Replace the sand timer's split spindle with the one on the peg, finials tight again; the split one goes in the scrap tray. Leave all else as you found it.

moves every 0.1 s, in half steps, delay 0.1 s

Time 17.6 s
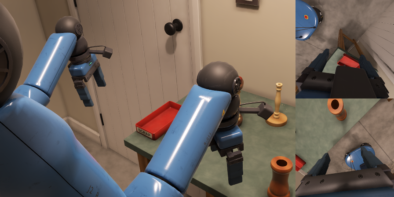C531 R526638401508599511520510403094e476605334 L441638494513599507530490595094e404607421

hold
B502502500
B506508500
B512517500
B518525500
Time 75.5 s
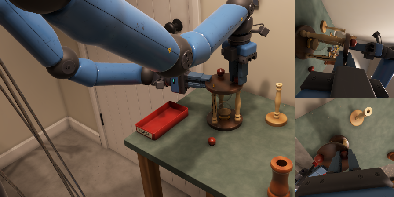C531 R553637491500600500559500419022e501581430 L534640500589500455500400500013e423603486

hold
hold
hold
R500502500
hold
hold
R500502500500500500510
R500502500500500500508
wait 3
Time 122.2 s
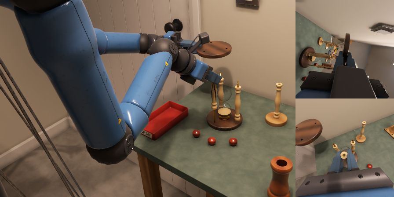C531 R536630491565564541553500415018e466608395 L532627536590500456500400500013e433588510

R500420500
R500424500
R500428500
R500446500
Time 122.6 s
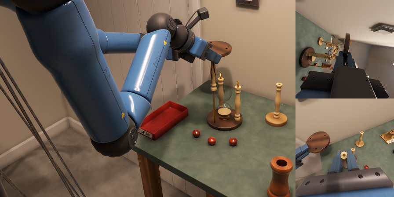C531 R536613491565564541553500415018e467607400 L532627536590500456500400500013e433588510

R500466500
R500482500
hold
hold
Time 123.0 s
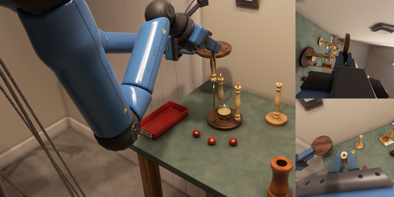C531 R536607491565564541553500415018e469606403 L532627536590500456500400500013e433588510

hold
R500500500529530519500
R500500500560560538500
R500500500569568543500
R499500498569568543500
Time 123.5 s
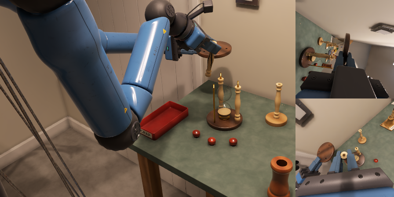C531 R536607491565564540523534409018e469606403 L532627536590500456500400500013e433588510

R499498498569570543500
R500498500569570543500
R498498501569570543500
R497500500565564541500
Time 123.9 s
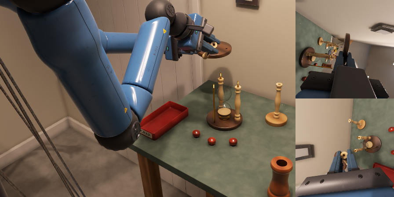C531 R537607491565565540462573443018e469606403 L532627536590500456500400500013e433588510

R490508500543542528500
R480518500519520516500
R460532500511514514500
R443546500513516520500
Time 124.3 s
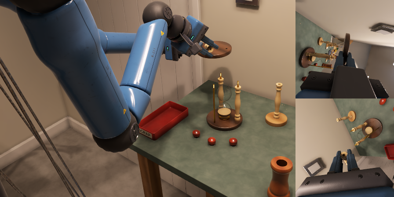C531 R533610491564566540436574479018e468607402 L532627536590500456500400500013e433588510

R433554500515518524500
R430558500516520525500
R430558500516520525500
R431556501515520526500
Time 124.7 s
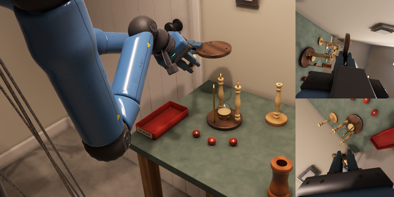C531 R518622491557572539422563497018e464608397 L532627536590500456500400500013e433588510

R431556501516520528500
R431558501517520527500
R430556502516520525500
R428556501516520525500
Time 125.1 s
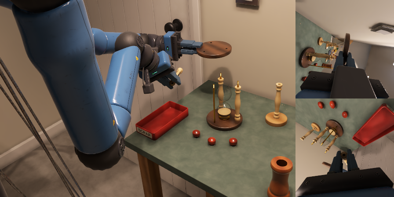C531 R503635492548578540412545517018e461609392 L532627536590500456500400500013e433588510

R434558502516520525500
R440562502517520527500
R454566502517520527500
R470572503516520525500
